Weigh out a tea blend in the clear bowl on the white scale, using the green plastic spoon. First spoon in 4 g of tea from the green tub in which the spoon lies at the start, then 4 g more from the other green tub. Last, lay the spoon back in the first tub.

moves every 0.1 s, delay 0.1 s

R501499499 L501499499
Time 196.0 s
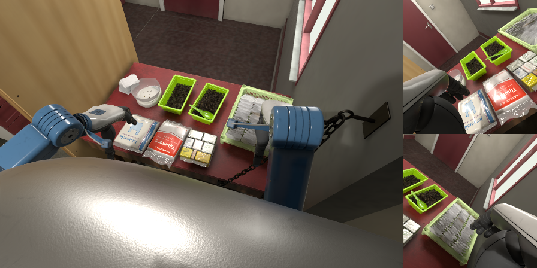C559 R549644332501600500530500595136t521485675i530648677m506649678r482650673l460647646e548666231 L427671350500600499470499405136t521515675i530352677m506351678r482350673l460353646e349620234

Li499500500m500502500
Li497500500m500527498r500515502l500503502
Li494500500m500563479r501559491l502531509
Li493500499m502577446r502584458l509576494
Lm503555439r503571425l511586454
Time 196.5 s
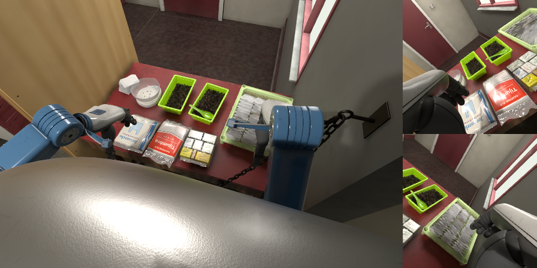C559 R549644332501600500530500595136t521485675i530648677m506649678r482650673l460647646e548666231 L427671350500600499470499405127t521516675i527352677m505383674r482374674l461362650e349620234

Lm502523457r501532434l507555436
Lm501505484r501506465l501514451
Lm501502491l499498478
Li500499500m501500493r501500498l501499492
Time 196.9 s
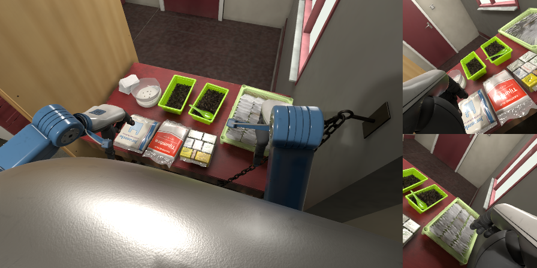C559 R549644332501600500530500595136t521485675i530648677m506649678r482650673l460647646e548666232 L427671350500600499470499405097t521516675i522357678m508438612r485443596l469445591e349620234

L501499500t500497501i500502500m500500495l501500496
L503499501t500493501i500506500l501500498
L506501505500501500500t500490501i500509500
L509503508500502500500t500489501i500509500
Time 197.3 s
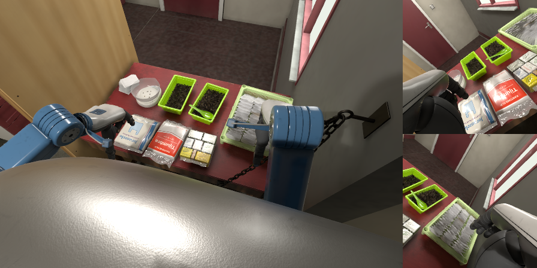C559 R549644332501600500530500595136t521485675i530648677m506649678r482650673l460647646e548666232 L428671351500600499470500405089t522510676i522362678m509438606r486443594l470445585e349621236

L513504512500502500500t499490500i499509500
L516505516501502500500t499490500i499510500
L519506520501503500500t500489500i500511500
R501499498 L521507522501504500500t500489500i500511500
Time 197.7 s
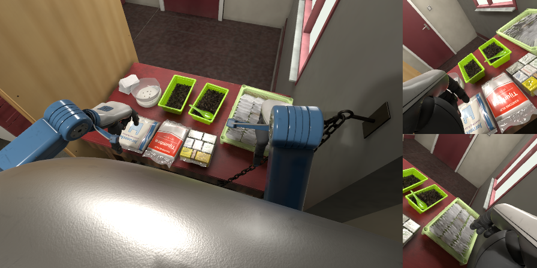C559 R549644332501600500530500595136t521485675i530648677m506649678r482650673l460647646e548666232 L432673356500600499468499405072t521499677i521372678m509438606r486443594l470445585e350623243

L522507523501504499500t500489500i500511500
L523508524501504499500t500490500i500510494
L524508524501504499500t500491498i500511487
L524508524501504499500t500491493i501510482
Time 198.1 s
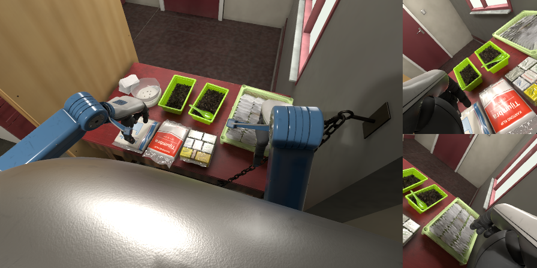C559 R549644332501600500530500595136t521485675i530648677m506649678r482650673l460647646e548666231 L441676365499600499463499407051t521485677i521388677m509438606r486443594l470445585e354628256

L524508524501503499500t501490486i502509485
L523508524501503499500t501492485i502508491
L523508524501504499500t500497492i501509497
L523508524501504499500t501496491i501506499
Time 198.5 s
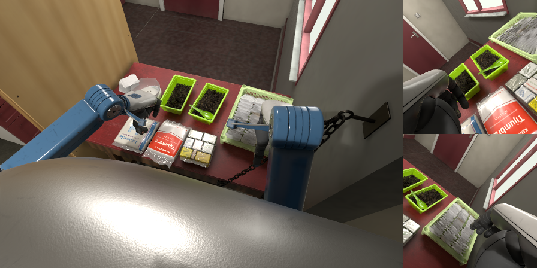C559 R549644332501600500530500595136t521485675i530648677m506649678r482650673l460647646e548666231 L450680375499600499458499409031t522472664i523401657m509438606r486443594l470445585e361634268

L524508524501504499500t502494494i501505500
L524508524501503499500t502491495i501505500
L524508524501503499500t501490498i500504500
L524508524501504499500t501492499
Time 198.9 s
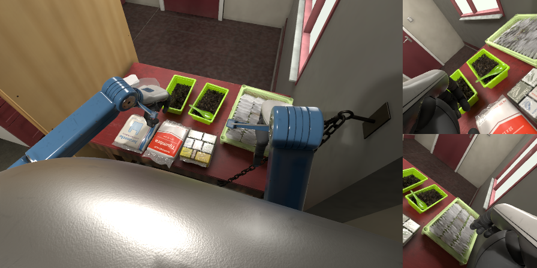C559 R549644332501600500530500595136t521485675i530648677m506649678r482650673l460647646e548666231 L459684386499600499453499412021t524465655i525408657m509439606r486443594l470445585e369638279

L524508524502504499500t500497500
L524508525502504499500t500499500
L523508524502503499500t500498500
L523508524501503499500t500500499i500503499m500500499r500499499l501500499
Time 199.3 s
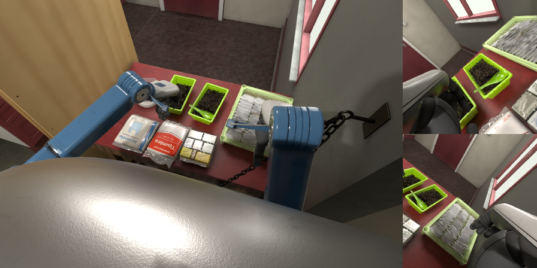C559 R549644332501600500530500595136t521485675i530648677m506649678r482650673l460647646e548666231 L468688396499600499448499415013t524459655i525410657m509439605r486443594l470445585e378642289

L522508522501503499500t500496498i501506498m500500496r500499496l501499497
L521509521501503499500t500499500i500501500m500499500r500500499l501500500
L519510519502502500500i500498501r500500501l500500501
L518511517
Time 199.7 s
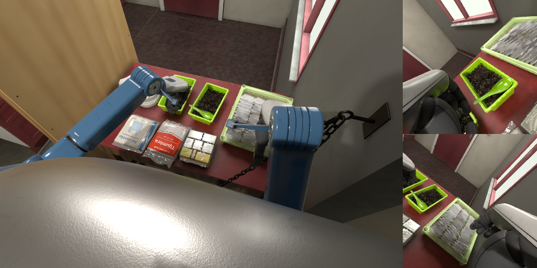C559 R548644332501600500530500595136t521485675i530648677m506649678r482650673l460647646e547666231 L477692406500600499444499417009t524456653i525413656m509439603r486443592l470444583e387643298

L515511514501501499500i500499500
L513512512501501499500m500500501
L512513511
L512513510
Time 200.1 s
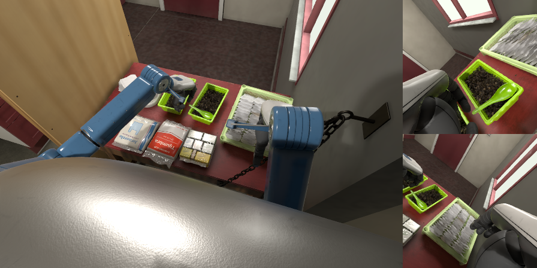C559 R548644332501600500530500595136t521485675i530648677m506649678r482650673l460647646e547666231 L483698413499600499442499418011t524456654i525410657m509438605r486443594l470444585e396645304

L511513509
L509511509
L508509507
L507507505
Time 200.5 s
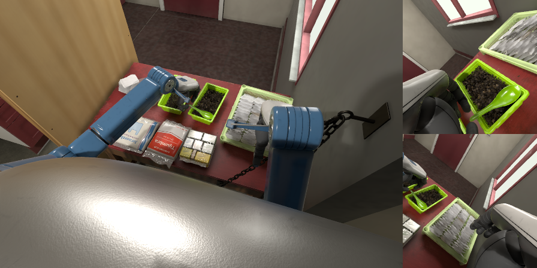C559 R548644332501600500530500595136t521485675i530648677m506649678r482650673l460647646e547666230 L487702417500600499442499418011t524456654i525410657m509438605r486443594l470444585e400646305

L505505503
L504503502
hold
hold
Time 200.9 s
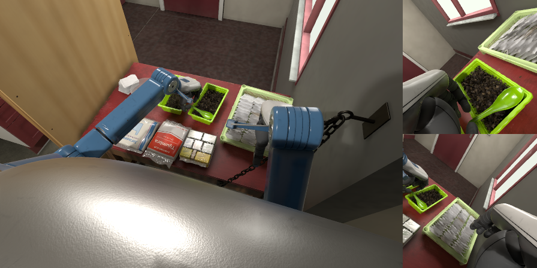C559 R548644332501600500530500595136t521485675i530648677m506649678r482650673l460647646e547666230 L489705419500600500442500418011t524456654i525410657m509438605r486443594l470444585e403647306

hold
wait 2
L501498499
L501497498
hold
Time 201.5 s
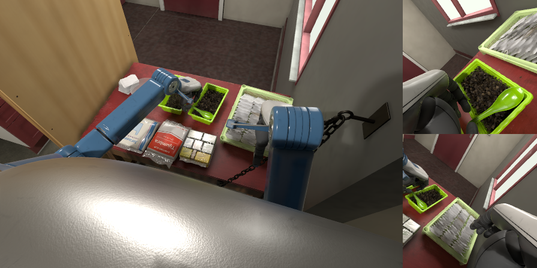C559 R548644332501600500530500595136t521485675i530648677m506649678r482650673l460647646e547666231 L489705419500600500443500418011t524456654i525410657m509438605r486443594l470444585e404647306

hold
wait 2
L501500499
L500501499
L500502499
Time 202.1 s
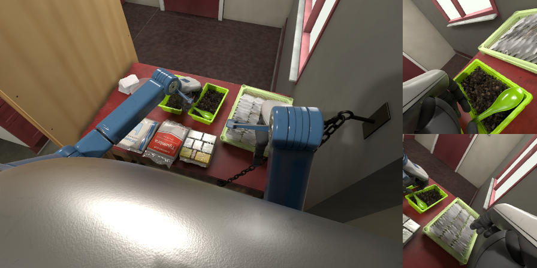C559 R548644332501600500530500595136t521485675i530648677m506649678r482650673l460647646e547666231 L489706419500600500442500418011t524456654i525410657m509438605r486443594l470444585e404647306

L500503499
L500504499
L500504498
L500503499
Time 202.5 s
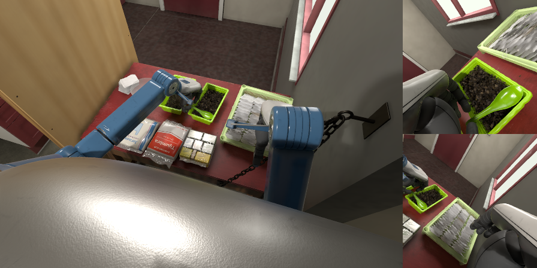C559 R548644332501600500530500595136t521485675i530648677m506649678r482650673l460647646e547666231 L489707419500600500442500418011t524456654i525410657m509438605r486443594l470444585e404647306

L500502499
L500502499
L500502498
L501502498
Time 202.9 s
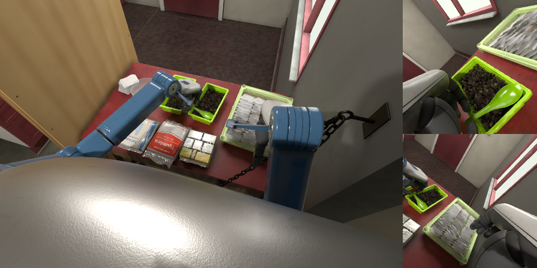C559 R548644332501600500530500595136t521485675i530648677m506649678r482650673l460647646e547666231 L489709419500600500442500418011t524456654i525410657m509438605r486443594l470444585e404647306

L501501499500500500500
L501502499
L500498499
Li499500501
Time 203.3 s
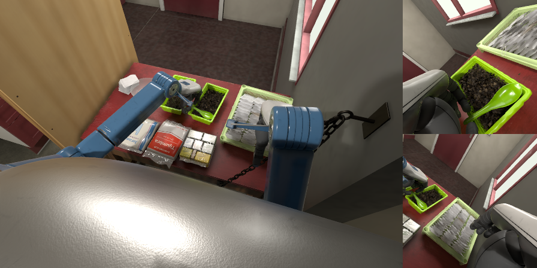C559 R548644332501600500530500595136t521485675i530648677m506649678r482650673l460647646e547666231 L489709419500600500442500418011t524456654i525410656m509438605r486443594l470444585e404647306

hold
hold
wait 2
Lt500498500i500503500
Lt500495500i501505500
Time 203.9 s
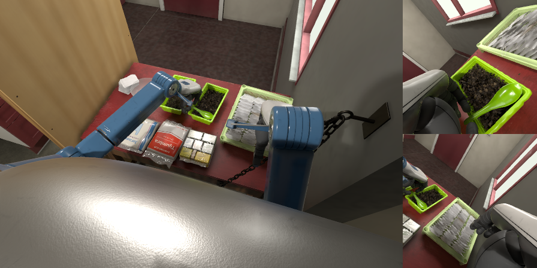C559 R548644332501600500530500595136t521485675i530648677m506649678r482650673l460647646e547666231 L489709419500600500442500418011t524456654i525410657m509438605r486443594l470444585e404647306

Li501505500
Li501505500
Lt500498500i500505500
Lt500498500i500505500
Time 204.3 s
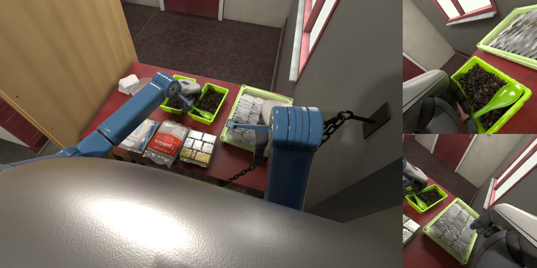C559 R548644332501600500530500595136t521485675i530648677m506649678r482650673l460647646e547666231 L489709419500600500442500418004t524452654i526415657m509438605r486443594l470444585e404647306

Lt500497500i500505500
Lt500496500i501505500
Lt500496500i501505500
Lt500496500i500505500
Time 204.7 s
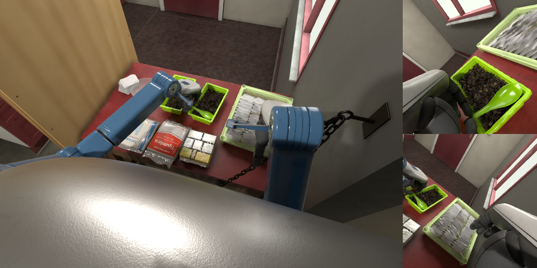C559 R548644332501600500530500595136t521485675i530648677m506649678r482650673l460647646e547666231 L489709419500600500442500418000t524448655i526422657m509438605r486443594l470444585e404647306

Lt500500499i500501499
Lt500498498i500502498m500500496r500500496l501500497
Lm500501495l501499496
Lt501496499i501504499m500500495r500500496
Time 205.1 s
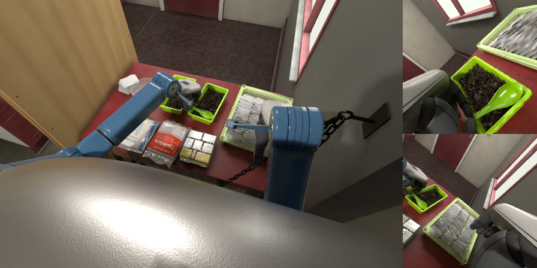C559 R548644332501600500530500595136t521485675i530648677m506649678r482650673l460647646e547666231 L489709419500600500442500418000t524447654i526423656m509438603r486443592l470444583e404647306

Lm500500495r500500496l501499496
Lm500500496r500500496
Li500502499m500500496r500499496l500499497
Lm500500496r500499496l500499497
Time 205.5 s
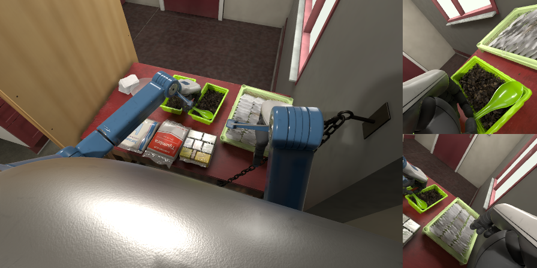C559 R548644332501600500530500595136t521485675i530648677m506649678r482650673l460647646e547666231 L489709419500600500442500418000t525447655i527425656m509438597r486443587l470443578e404647306

L501499498501500501500
L502497498503500504500m500499497r499499497l500499497
L504496497505500508500
L504495496508500512500
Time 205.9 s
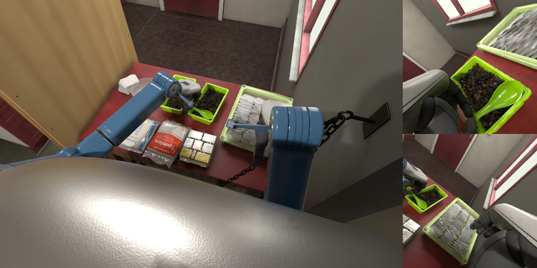C559 R548644332501600500530500595136t521485675i530648677m506649678r482650673l460647646e547666230 L489709419498600502443500418000t525447655i527425655m509438594r486442583l469442576e404647305

L504495496510500514500m500499499r500498499
L504495497512500516500
L506496498510502516500
L507496500508504515500
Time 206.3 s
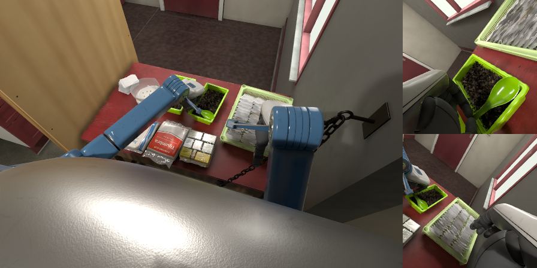C559 R548644332501600500530500595136t521485675i530648677m506649678r482650673l460647646e547666231 L489707419481597514443500418000t525447655i527425655m509436592r486440582l469441574e407649304

L507493506504507512500
L509490512498511509500
L510486518494515506500
L511485520491516504500
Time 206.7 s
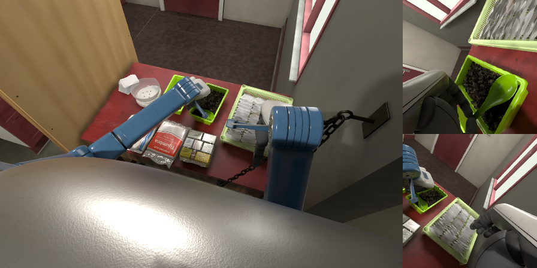C559 R548644332501600500530500595136t521485675i530648677m506649678r482650673l460647646e547666231 L492704423466591522434493426000t525447655i527425655m509436592r486440582l469441574e412646313

L511485519490517503500
L512485518489517503500
L513486517490517502500
L514487516492517502500
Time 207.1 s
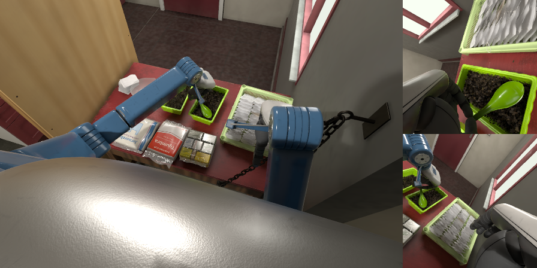C559 R548644332501600500530500595136t521485675i530648677m506649678r482650673l460647646e547666230 L496699430465592517419479445000t525447655i527425655m509436592r486440582l469441574e417636327

L515490515496517501500
L516492514499518500500
L516494512502519500500
L516494511504519500500
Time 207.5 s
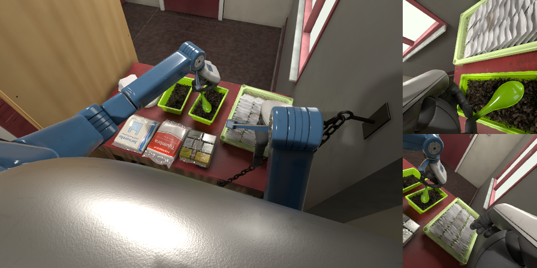C559 R548644331501600500530500595136t521485675i530648677m506649678r482650673l460647646e547666230 L502696437467592521409475468000t525447655i527425655m509436592r486440582l469441574e422630335

L516495511504519500500
L516496510504519499500
L516496509504519499500
L516496507504519500500
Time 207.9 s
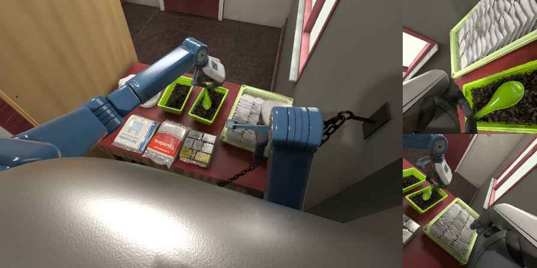C559 R548644331501600500530500595136t521485675i530648677m506649678r482650673l460647646e547666230 L508695442473591533404475489000t525447655i527425655m509436592r486440582l469441574e425627338

L516494507506518499500
L514494508508515499500
L511494512512511498500
L510492516515508496500
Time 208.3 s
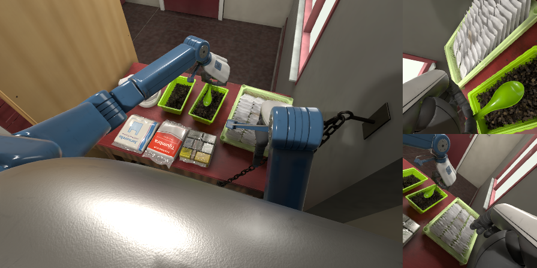C559 R548644331501600500530500595136t521485675i530648677m506649678r482650673l460647646e547666230 L514693446483587546404475512000t525447655i527425655m509436592r486440582l469441574e427625340

L508492516517506495500
L507492516518504495500
L506495511515503496500
L505495507511502497500
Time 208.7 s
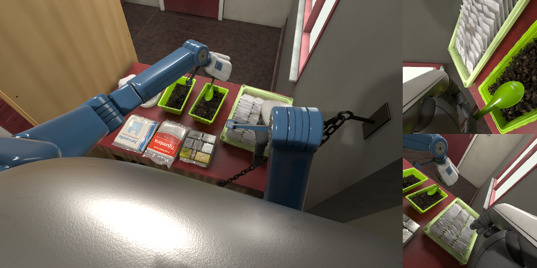C559 R548644331501600500530500595136t521485675i530648677m506649678r482650673l460647646e547666230 L518690454492576565404477515000t525447655i527425655m509436592r486440582l469441574e425627338

L502496503506501498500
hold
L500499499
hold
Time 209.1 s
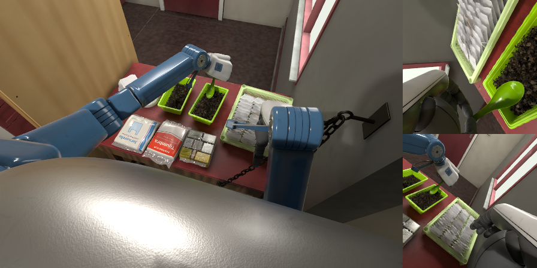C559 R548644331501600500530500595136t521485675i530648677m506649678r482650673l460647646e547666230 L520689457496570572403479515000t525447655i527425655m509436592r486440582l469441574e424629336

L501499499501500500500
hold
hold
L500499498500498501500
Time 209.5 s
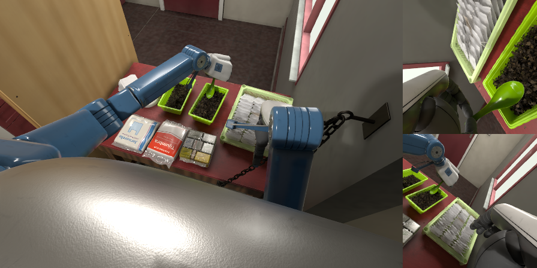C559 R548644331501600500530500595136t521485675i530648677m506649678r482650673l460647646e547666230 L520689457496569572403479515000t525447655i527425655m509436592r486440582l469441574e424629336

L500501498499497503500
L501505497498494506500
L502507497498492508500
L501510494498491509500
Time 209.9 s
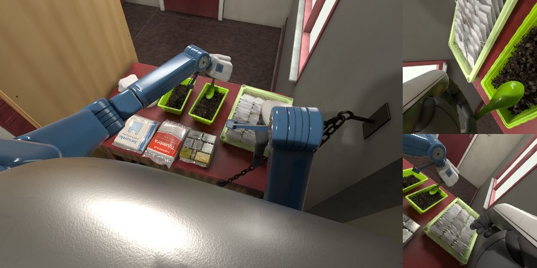C559 R548644331501600500530500595136t521485675i530648677m506649678r482650673l460647646e547666230 L519691457488570570404474510000t525447655i527425655m509436592r486440582l469441574e428629336

L499512492498491508500
L498514488498493506500
L497515486499496504500
L496513484498499503500
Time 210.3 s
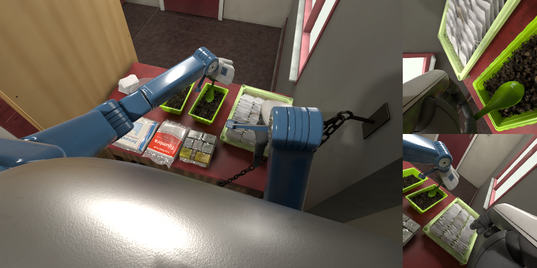C559 R548644331501600500530500595136t521485675i530648677m506649678r482650673l460647646e547666230 L518696454475570567406466501000t525447655i527425655m509436592r486440582l469441574e432630336

L497510484497500502500
L497506486495500502500
L496506486494500502500
L496505486493499502500
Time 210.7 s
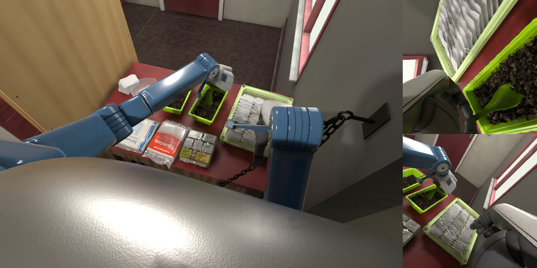C559 R548644331501600500530500595136t521485675i530648677m506649678r482650673l460647646e547666230 L516701448472572563407462502000t525447655i527425655m509436592r486440582l469441574e431632334

L496505486492499502500
L497502487493500502500
L497500488493500502500
L498496490494500502500
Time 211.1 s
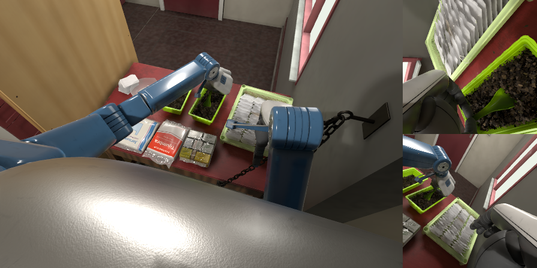C559 R548644331501600500530500595136t521485675i530648677m506649678r482650673l460647646e547666230 L514703442470577556409460506000t525447655i527425655m509436592r486440582l469441574e431632334

L498490493495499502500
L498482497496498501500
L497477499497497501500
L496474501498496501500
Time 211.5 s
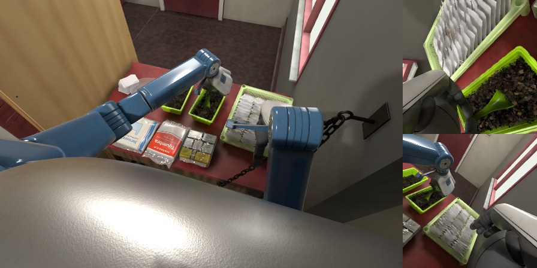C559 R548644331501600500530500595136t521485675i530648677m506649678r482650673l460647646e547666230 L513700440468580551409459507000t525447655i527425655m509436592r486440582l469441574e430630335

L495476500498496501500
L496481500499496500500
L497487500499497500500
L498493499
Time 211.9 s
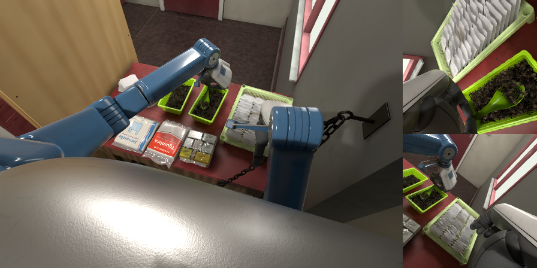C559 R548644331501600500530500595136t521485675i530648677m506649678r482650673l460647646e547666230 L511691440465581547409459503000t525447655i527425655m509436592r486440582l469441574e429628338

hold
hold
hold
L501498499
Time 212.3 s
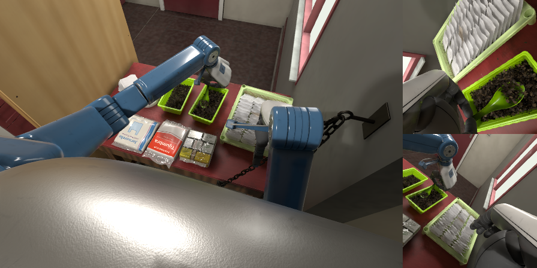C559 R548644331501600500530500595136t521485675i530648677m506649678r482650673l460647646e547666230 L510690440465581546409459503000t525447655i527425655m509436592r486440582l469441574e429628338

hold
L500498499
L496497501500498501500
L489496505499496501500
L479493511498494501500
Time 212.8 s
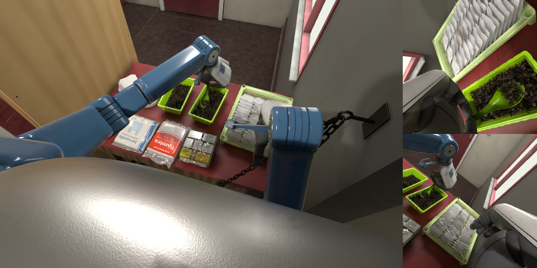C559 R548644331501600500530500595136t521485675i530648677m506649678r482650673l460647646e547666230 L509690441463581545409458501000t525447655i527425655m509436592r486440582l469441574e429627338

L469491515497492500500
L458490518497489501500
L452490520497487501500
L449491520499487501500
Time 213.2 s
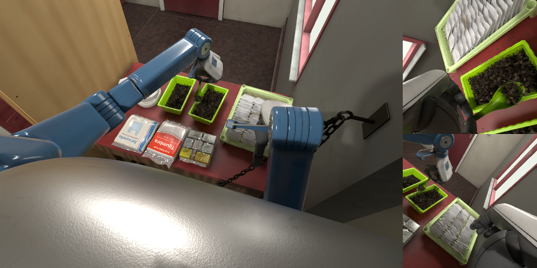C559 R548644331501600500530500595136t521485675i530648677m506649678r482650673l460647646e547666230 L498687446458582539410457494000t525447655i527425655m509436592r486440582l469441574e426625340

L448493519500488501500
L447496517501488501500
L446496517502488501500
L446497516503488501500
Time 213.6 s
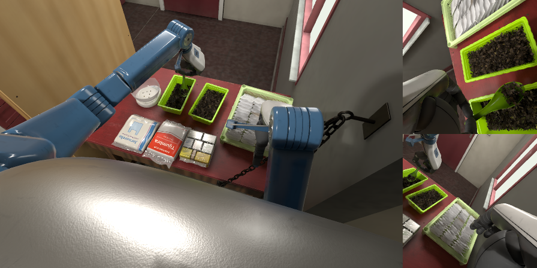C559 R548644331501600500530500595136t521485675i530648677m506649678r482650673l460647646e547666230 L477685454452583529412457478000t525447655i527425655m509436592r486440582l469441574e419621341

L446497515503488502500
L447497515503488502500
L447496515503488502500
L447496515503489501500
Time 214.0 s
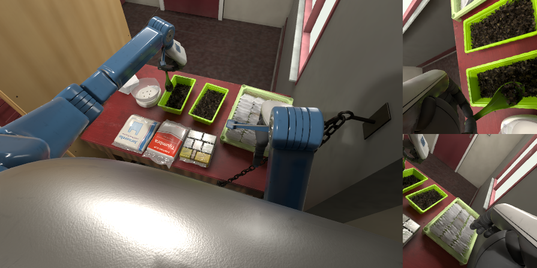C559 R548644331501600500530500595136t521485675i530648677m506649678r482650673l460647646e547666230 L454685460446581523418457462000t525447655i527425655m509436592r486440582l469441574e411619340

L446496514503489501500
L447496514504488501500
L448496513504488502500
L452495511504489503500
